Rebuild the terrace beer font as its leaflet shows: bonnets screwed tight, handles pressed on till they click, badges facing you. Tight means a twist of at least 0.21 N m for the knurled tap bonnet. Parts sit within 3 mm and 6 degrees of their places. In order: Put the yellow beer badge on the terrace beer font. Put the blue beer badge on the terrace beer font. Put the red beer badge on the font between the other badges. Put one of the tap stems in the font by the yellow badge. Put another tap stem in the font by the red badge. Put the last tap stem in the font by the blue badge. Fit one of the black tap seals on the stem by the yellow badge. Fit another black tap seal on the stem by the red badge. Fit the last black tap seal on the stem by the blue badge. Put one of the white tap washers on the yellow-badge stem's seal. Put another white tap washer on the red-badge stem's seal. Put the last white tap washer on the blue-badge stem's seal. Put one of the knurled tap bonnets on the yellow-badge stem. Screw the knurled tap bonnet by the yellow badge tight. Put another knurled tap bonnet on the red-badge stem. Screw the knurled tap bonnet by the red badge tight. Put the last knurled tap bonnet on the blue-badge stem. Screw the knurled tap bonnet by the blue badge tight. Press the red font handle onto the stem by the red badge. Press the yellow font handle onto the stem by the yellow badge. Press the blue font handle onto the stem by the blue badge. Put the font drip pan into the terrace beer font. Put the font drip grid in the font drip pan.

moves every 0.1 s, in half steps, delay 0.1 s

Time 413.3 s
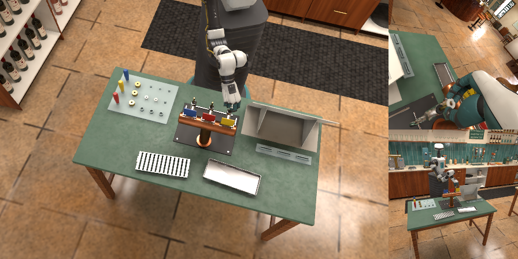C563 R562817451501600497535497406013t515534624i524562625m506562625r490542556l478542551e548816538

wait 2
R499498504
R499500504501500498500
R499502504
R499506504
R501508504
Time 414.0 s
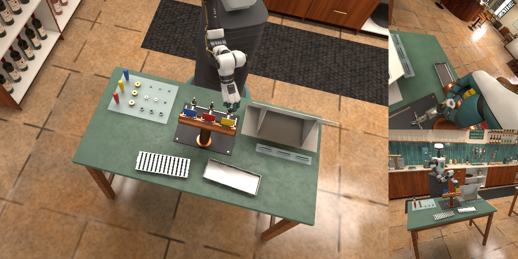C563 R561818451502600497535497406013t515534624i524562625m506562625r490542556l478542551e547816538

R503508503
R503508503
R501508503
R501508503
R501508503
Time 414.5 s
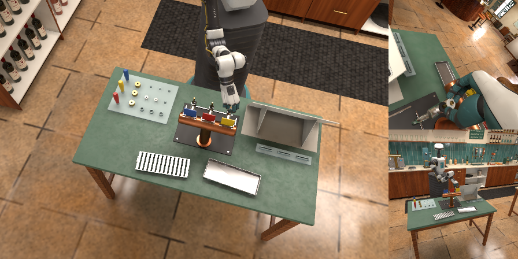C563 R561821451502600497535497406013t515534624i524562625m506562625r490542556l478542551e546818540

R501510503
R501508503
R501508503
R501508503i499497499m500496498r500501499
R501508503
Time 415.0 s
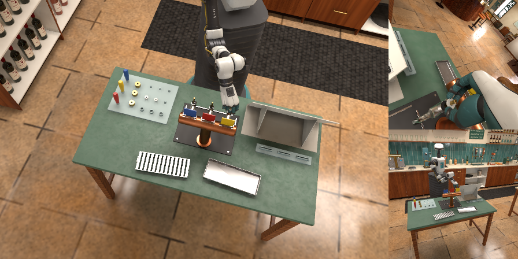C563 R561824451502600497535497406013t515534624i524562625m506562625r490542556l478542551e546819541

R501508503
R503508503
R503510503
R501506503
R501502503
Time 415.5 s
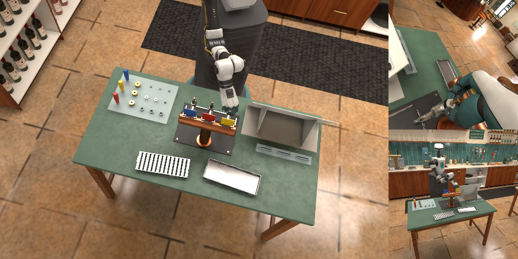C563 R561827451502600497535497406013t515533624i523562625m506562625r490543556l478542551e546820542

hold
hold
hold
Rt500504499i500499500m500498500
Rt501500500i500499500m500499500
Rt500498500i500502500m500502500
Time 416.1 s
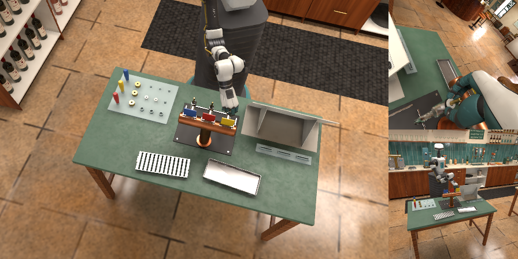C563 R561828451502600497535497406014t515533624i523562625m506562625r490543556l478542551e546820542

Rt500496500i500504500m500505500
Rt499492500i500508500m500508500r500499502l500499501
R501496503i500507500m500507500r500496503l501497503
Ri500504500m500504500r500498506l501498505
Rr500499504l500499504
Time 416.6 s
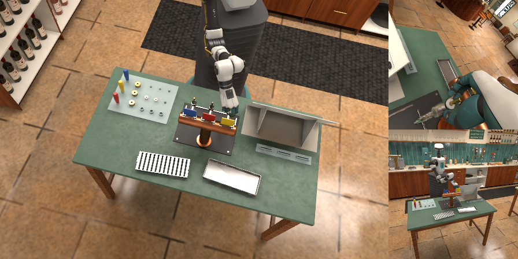C563 R561828451502600497535497406030t515525624i524570625m506569625r490540558l479540553e546820542

R501486503r500500503l500500503
R501472503r500501504l500500503
R501454503
R501442503
R494428504500502500500r500500502l500500502
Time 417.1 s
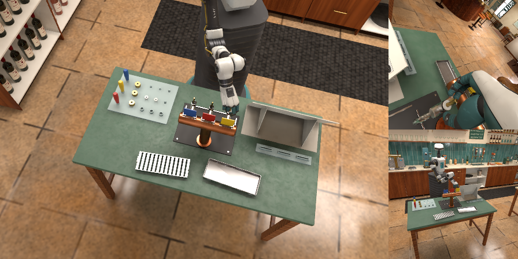C563 R561822451502600497535497406031t515524624i524570625m506570625r490541564l478539558e547817539

R482418511500508500500
R460420518500514500500r500499501
R432432525500516500500
R408454527499516502500
R398480526499518502500
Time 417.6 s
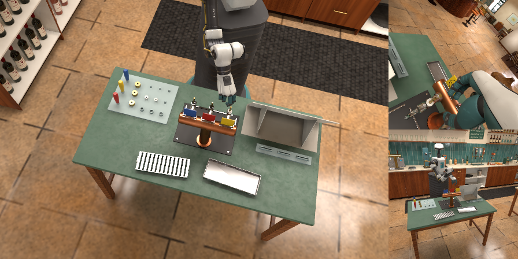C563 R550804455501600496526496403031t515524624i524570625m506570625r490540566l478539559e537813534

R394502525501518503500
R397520524501516503500
R402534521499516502500
R406546521500516500500
R411556520500516500500
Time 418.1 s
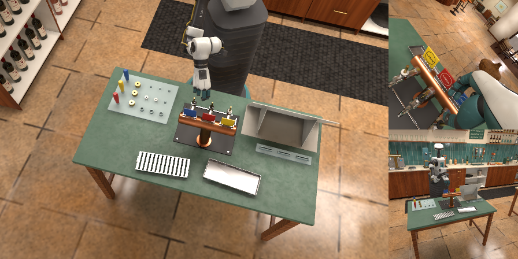C563 R523808460499600496510496401031t515524624i524570625m506570625r490540566l478539559e504815544

R414562521499516502500
R420568523499516502500
R423570526500516500500
R429574528500516500500
R430576531500514500500
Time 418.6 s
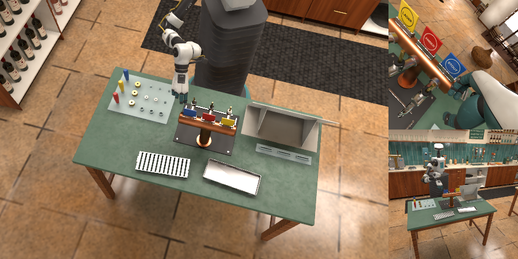C563 R500826466498600497496497400031t515524624i524570625m506570625r490540566l478539559e475806565

R435578535500514500500
R438578540500514500500
R443578544498514499500
R446578547498514499500
R449578554499514497500
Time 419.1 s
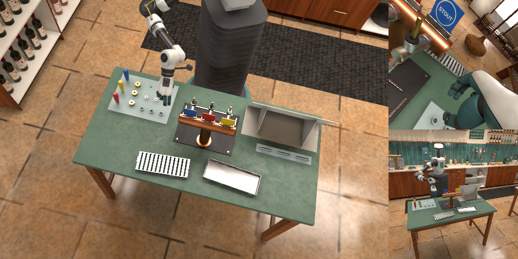C563 R483848476498600497483496401031t515524624i524570625m506570625r490540566l478539559e460790578

R450578559501514498500
R453576562500514500500
R458576566500514500500
R465570564500512500500
R472560556500510500500
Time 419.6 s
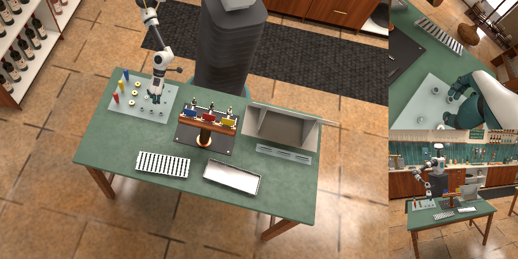C563 R471868491499600497471496404031t515524624i524570625m506570625r490540566l478539559e458788589

R483548538500508500500
R494538517
R501528503
R503522499
R503516499
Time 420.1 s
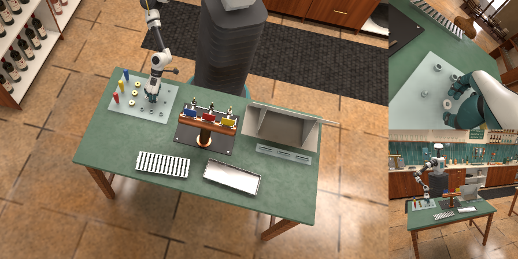C563 R467880498499600497467496406031t515524624i524570625m506570625r490540566l478539559e464800596

hold
hold
hold
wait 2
R503498499
R503498497t501500500
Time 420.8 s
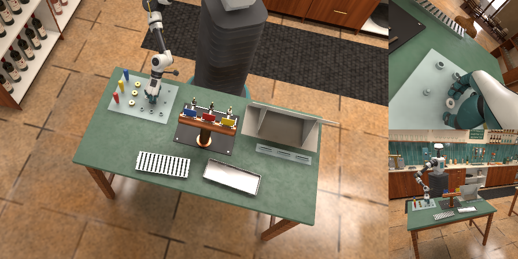C563 R467882498499600497467496406031t515524624i524570625m506570625r490540566l478539559e465802596

hold
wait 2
R503500499t500505500i500496500m500496500
hold
Ri500496500
Rt500505500i500495500m500496500
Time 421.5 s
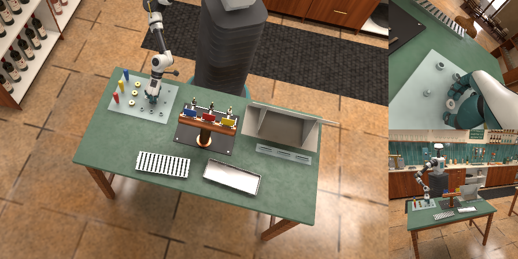C563 R468882497499600497467496406025t515527624i524567625m506567625r490540566l478539559e465802596

R500498500t500505500m500496500
Rt500505500i500496500m500496500
Rt500503499i500499500m500499500
Rt501507498i500496499m500497499r500500498l501500498
R503496499t501509498m500497499r500500497
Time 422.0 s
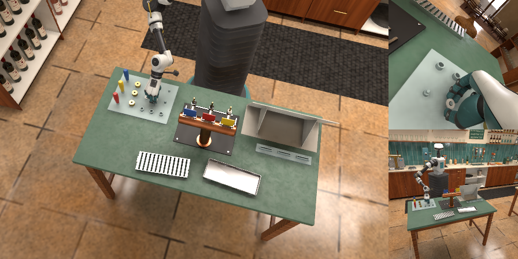C563 R467882498499600497467496406017t515531624i524562625m506563625r490540566l478539559e465802596

R503484499i499496499l501501497
R504468495t500507498i499496499m500497499r500500497
R514446479500498500500i499495499m500496499r500500497l501500498
R524430460500496500500t500504499i500496499m500497499l500500498
R535418447502494501500i500497499r500500497l500500498
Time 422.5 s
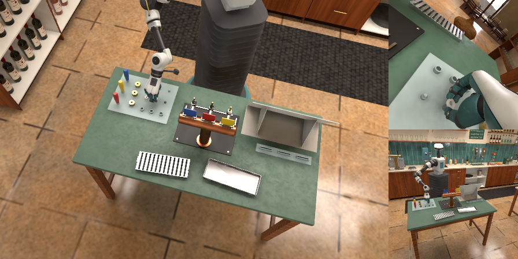C563 R469874495499600496468496405014t515533624i524561625m507562625r490540561l479540556e460793591

R542412440502494501500l500500498
R546410442504494501500r499501498l500501498
R547408442503494503500
R551410446501492503500
R551410450502492501500
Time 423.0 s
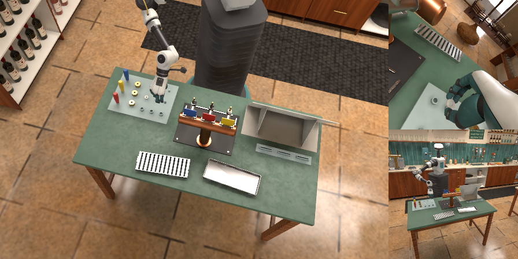C563 R480852480498600498473498404014t515532624i524561625m507562625r490541559l478541553e460789579

R557410452502492501500
R561410453501492503500
R566414457499490502500t502506498r500501500
R569414458500490500500
R574420464500490500500t501505499
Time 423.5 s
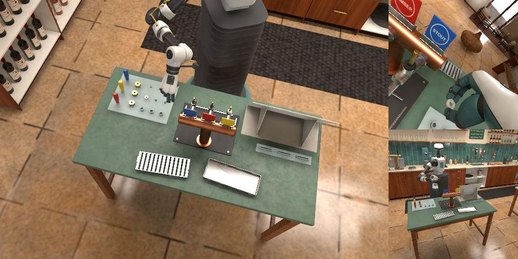C563 R495829468497600499481498402014t515532624i524561625m507562625r490541558l478541553e478808563

R579422466498490499500
R584428470498490499500
R592434473498488499500
R599448477498488499500
R604462481498488499500
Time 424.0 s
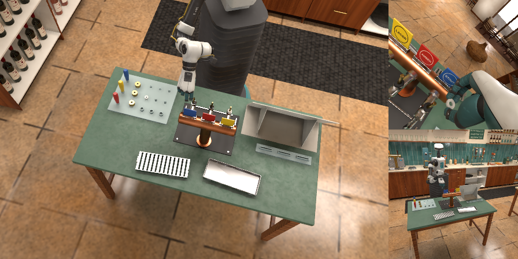C563 R516811459498600497491497400014t515532624i524561625m507562625r490542558l478541553e511816542

R605484485499488497500
R599506490499488497500
R567528496498490499500
R536538500
R510536501500498500500
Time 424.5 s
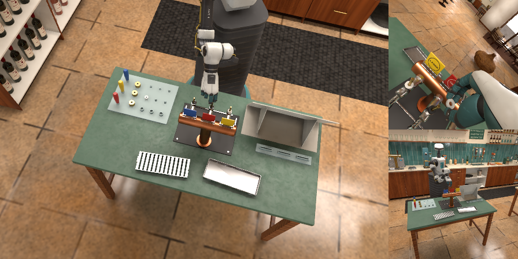C563 R539812456500600496501496400014t515532624i524561625m507562625r490542558l478541553e534819540

R503526503
R501512503
hold
hold
hold
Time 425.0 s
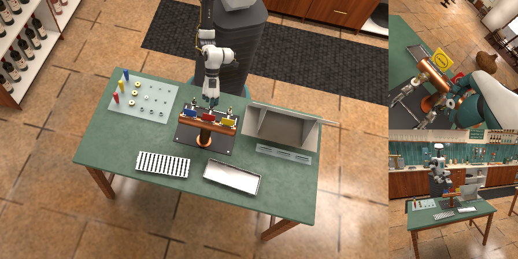C563 R540817456500600497501497400014t515532624i524561625m507562625r490542558l478541553e534821542

hold
hold
R501496504
R500496506
hold
hold
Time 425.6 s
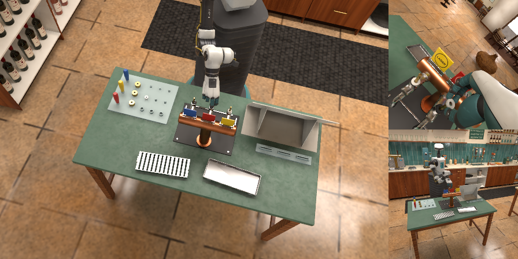C563 R539817456500600497501497400014t515532624i524561625m507562625r490542558l478541553e534821542

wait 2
R503498503499500497500
R503500503
R501504503
R501508503
R501510503
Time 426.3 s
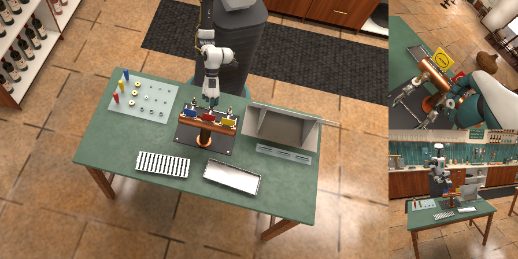C563 R540819456501600496501496400014t515532624i524561625m507562625r490542558l478541553e533822543

R501508503
R501508503
R501508503
R503508503
R503508503
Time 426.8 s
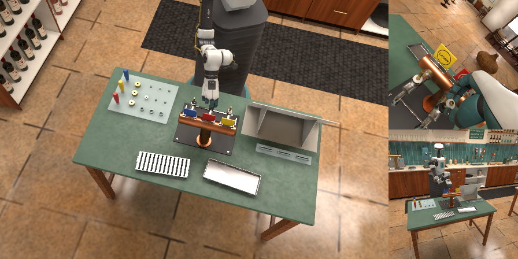C563 R540822456501600496501496400014t515532624i524561625m507562625r490542558l478541553e533823545

R501508503
R501508503
R501508503
R501508503
R501508503
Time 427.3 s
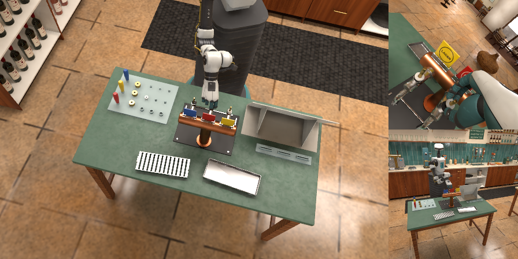C563 R540825456501600496501496400014t515532624i524561625m507562625r490542558l478541553e532824546

R501508503
R501508503
R501508503
hold
hold
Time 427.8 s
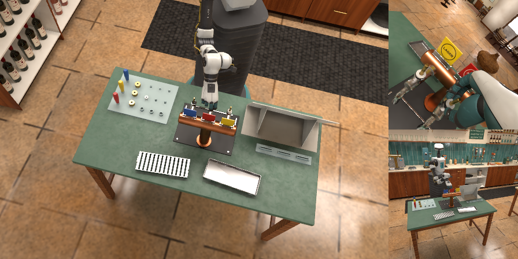C563 R539828456501600496501496400014t515532624i524561625m507562625r490542558l478541553e532825548

hold
Rt500503499i499499500m500498499
Rt500501500i500499500m500499500
Rt500498500i500502500m500502500
Rt500496500i500504500m500504500
Rt500493500i500508500m500508500r500500501l500500501
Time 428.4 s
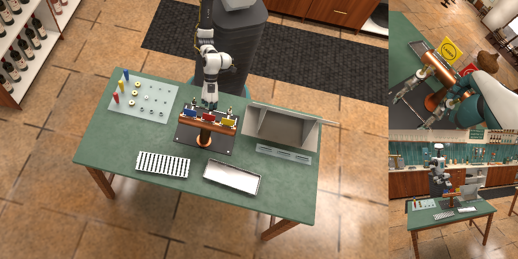C563 R539828456501600496501496400017t515530625i524562625m507563625r490542558l478541553e532825548

Rt500493500m500506500r500500503l500499504
Rt500496500r500500504
Rr500500504l500500503
R503490503r500500502l500500502
R503474503r500500502
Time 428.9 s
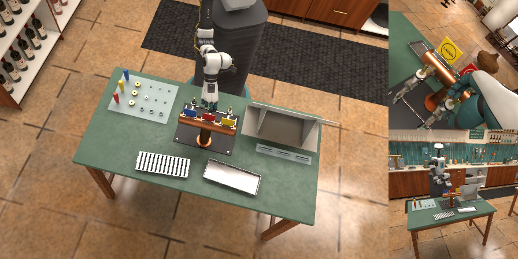C563 R539828456501600496501496400030t515524624i524569625m507569625r490541563l478540557e532825547

R501458503r500500502
R501444503l501500501
R492438504500496500500r500499501
R471440509500488500500r500499501
R443452512502480501500l500499501
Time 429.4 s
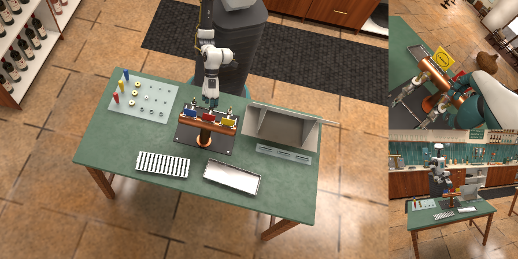C563 R538816456502600496503496400031t515524624i524569625m507569625r490541565l479540559e528820541

R415470513502474501500
R395488515503470503500
R390504517503470503500
R395516517503472503500
R401526517504474501500
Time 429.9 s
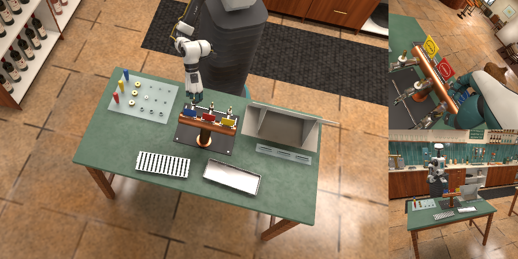C563 R513812460499600499527499404031t515524624i524569625m507569625r490540566l478539559e486807549

R404536515504474501500
R403544517503476503500
R406550521501478503500
R407556523501480503500
R413560525499482502500
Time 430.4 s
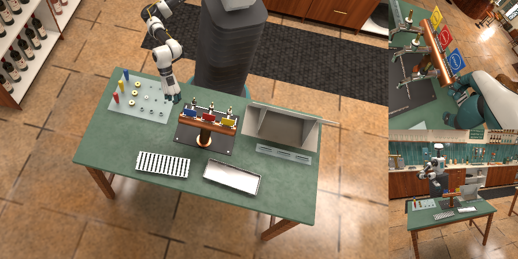C563 R488824464497600501548503412031t515524624i524569625m507569625r490540566l478539559e461783563

R420564530498484499500
R426568536498486499500
R431570542499488497500
R437574548499490497500
R443574554497490497500
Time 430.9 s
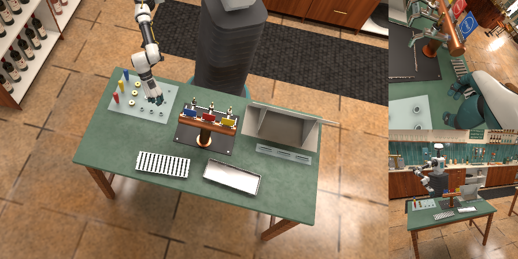C563 R469841471497600500558502419031t515524624i524569625m507569625r490540566l478539559e456770567

R451574561498492495500
R459576570498494495500
R469574576499494496500
R477570579499494497500
R488566576499496497500
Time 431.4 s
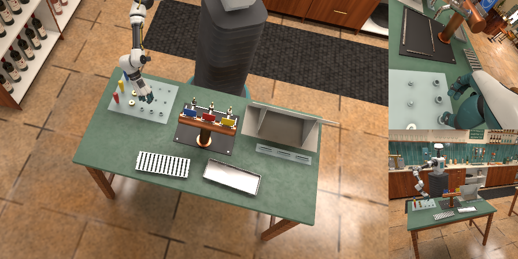C563 R455864489501600498564497423031t515524624i524569625m507569625r490540566l478539559e455770571

R497560563
R501550545500498500500
R503538522
R502528507
R504524501
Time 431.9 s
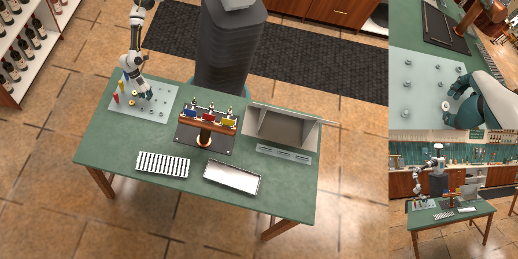C563 R454878501502600497565496424031t515524624i524569625m507569625r490540566l478539559e457781577

R504516499
R504506501
hold
hold
hold
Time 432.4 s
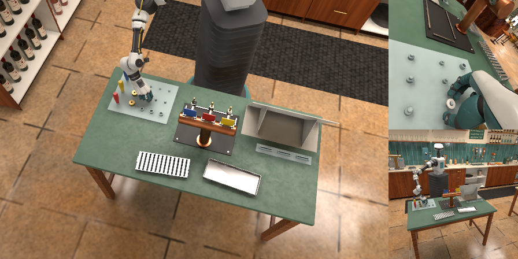C563 R454882501502600497565496424030t515524624i524569625m507569625r490540566l478539559e458785578

hold
R503498499t500503500i500497500m500497500
Rt500505500i500495500m500496500
hold
Rt500505500i500495500m500496500
Rt500505500i500496500m500496500
Rt500505500m500496500
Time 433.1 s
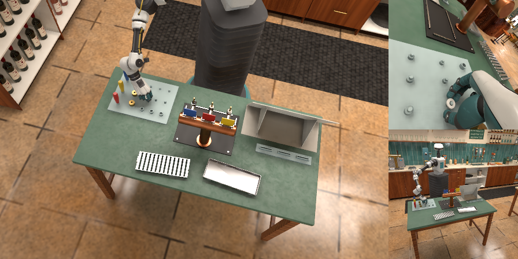C563 R454882501502600497565497424020t515528625i524563625m507564625r490540566l478539559e458785578

R504496501t500505499i499498500m500499500
Rt501509498i499496499m499497499r500500497l501500497
hold
R503496499t501508498i499495499m500496499r500500497
Ri499494499r500500497l501501498
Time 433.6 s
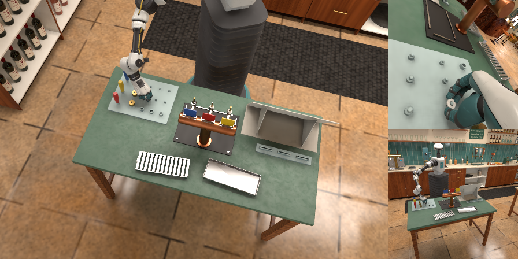C563 R454882501502600497565496424014t515533624i524562625m506562625r490540563l479539557e458785578

R502488501t500507498l501501498
R502476501r500500497l500501498
R504456489500502500500t500506498i500496498m500498499r500500497l500500498
R505438468500508500500t500504499i500497499r500501498l500500498
R508426446500512500500t500503499i500498499m500499500
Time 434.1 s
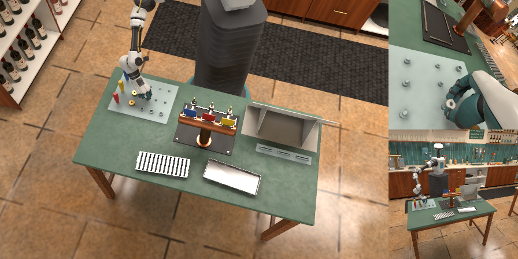C563 R454874498502600497563496423014t515532624i524561625m506561625r490540559l479540554e456776575

R515422431503514499500t500505499i499497499m500498499l500501500
R524420426503516499500t500506499i499496499
R530418426501516498500m500497499r499501500
R537418430500516500500t500507498r499501499l500500499
R544420435500518500500t500506498m500498500
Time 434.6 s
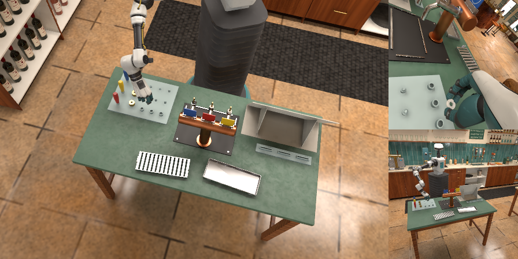C563 R460854479503600498552497415014t515532625i524561625m507561625r490542559l478541553e456768569

R552420440501518498500t500504499i499497499m500499500l501500500
R559420446501518498500t500503499i499498499r500500501l501499501
R565420453500520500500t500502499r500499502l501499502
R571422461500520500500r500499503l500499502
R576422465500520500500t501505499l500500502
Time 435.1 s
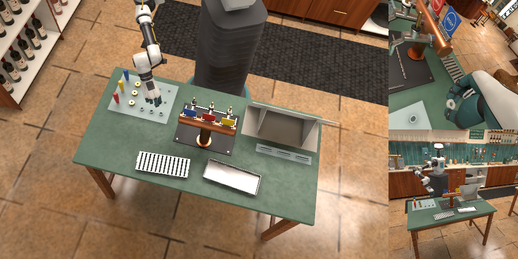C563 R475834465503600499537498407015t514531624i523561625m507561625r490541560l479540554e458774567

R580424470499520502500t501508498i500496499m500497498r500501500l500501500
R586428479497520501500t501509498r500501498l500501498
R589432486497522501500i499495499m500496499l501501498
R594436492499522502500r500501497l500501498
R597442500499522504500l500501498
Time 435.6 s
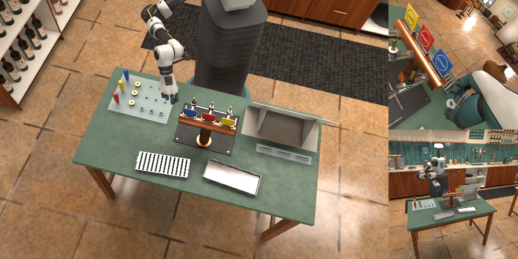C563 R497816459502600497519497402013t515532624i524561626m507561625r490542559l478541553e471796557

R599454507499522504500t501507498r500501498
R593474513501520503500t500505499i500496499m499498499
R575498515502516501500t500504499i500497499r500500501l501499501
R545524511502510501500t500503499i500498499m500499499r500499502l501499502
R518534508501506503500t500503499r500499503l501499503
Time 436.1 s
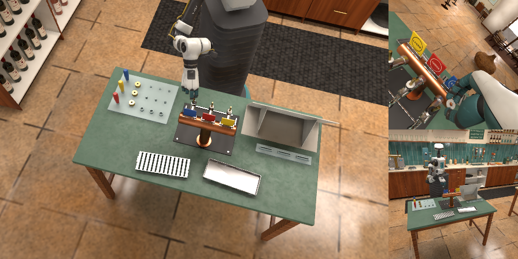C563 R518812462501600496502496400014t515532624i524560625m506561625r490542558l478541553e500815547

R504532506t500502500r500499503
R501520503t501506499i499497499m500498499l500499502
R501508503t501508498i499496499m500497499r500500499l500500499
Rt501509498r500501497
Rt500507498l501501498
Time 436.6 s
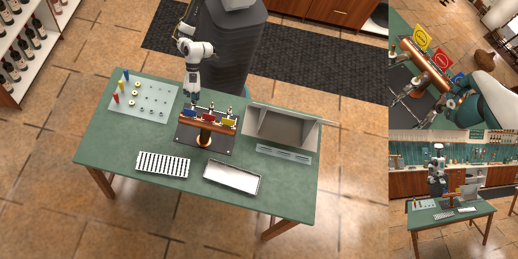C563 R518817462500600497501497400014t515532624i524560625m506561625r490542559l478541554e502818549

Rt500506499
Rt500505499i499497499l500500499
R502498501t500503499m500498499
R502500501499500497500i500498499r500499501l500499501
R502504501498500495500t500503500i500498500m500499500r500499503l501499502
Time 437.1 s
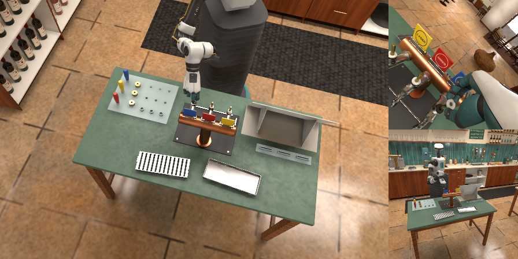C563 R518817462500600497501497400014t515531624i524560625m506561625r490542558l478541553e501818549

R501506503t500503499l501499503
R501508503t501507498i499497499m500498499l500500501
R502508501t501505498i499497499
R504508501t500504499i499498499m500498499
R503510503
